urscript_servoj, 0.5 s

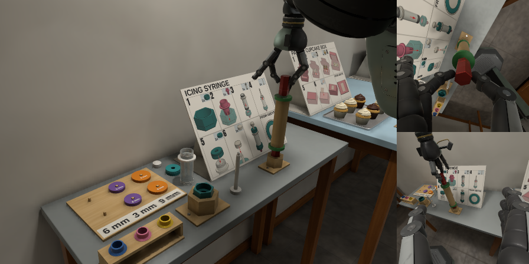R joints -25 45 49 121 -69 22 147, 450 -359 370, 65 70 -30, 71 -70 -10, 126, tips 0 -75 145, 23 74 147, 0 74 147, -23 74 147. L joints 119 -11 -129 74 -54 39 -141, 564 -72 307, 0 1 -100, -74 -67 0, 25, tips 0 22 144, 23 -87 141, 0 -21 146, -23 -87 141. Torso joints 852. Base. Camera -199 514 545, 85 -34 -41, -37 -93 2
servoj([-0.4352, 0.7792, 0.8628, 2.1196, -1.2013, 0.3853, 2.5703]) # right
rq_move(0) # right
set_thumb([0.000, -0.075, 0.145]) # right
set_index([0.023, 0.074, 0.147]) # right
set_middle([0.000, 0.074, 0.147]) # right
set_ring([-0.023, 0.074, 0.147]) # right
servoj([2.0802, -0.1936, -2.2558, 1.2887, -0.9347, 0.6873, -2.4524]) # left
rq_move(205) # left
set_thumb([0.000, 0.022, 0.144]) # left
set_index([0.023, -0.087, 0.141]) # left
set_middle([0.000, -0.021, 0.146]) # left
set_ring([-0.023, -0.087, 0.141]) # left
set_torso([0.852])
set_base([0.000, 0.000, 0.0000])

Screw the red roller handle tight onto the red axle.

servoj([1.9650, -0.1444, -2.0605, 1.2182, -1.1934, 0.5519, -1.5929]) # left
rq_move(167) # left
set_thumb([0.000, 0.031, 0.145]) # left
set_index([0.023, -0.100, 0.131]) # left
set_middle([0.000, -0.029, 0.146]) # left
set_ring([-0.023, -0.101, 0.130]) # left
